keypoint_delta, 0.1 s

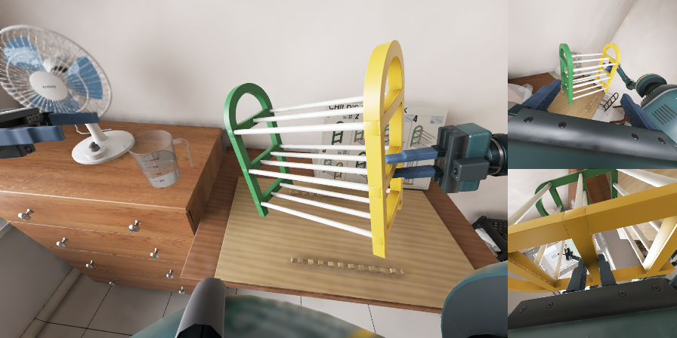R 263 254 287, -92 34 19, 29 93 -24, 22. L -301 173 301, 97 7 24, 25 -29 -92, 110. Base. Camera 582, 0 67 74, 100 0 0

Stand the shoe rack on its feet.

R523546524498492476482454490 L500500500 B500500500
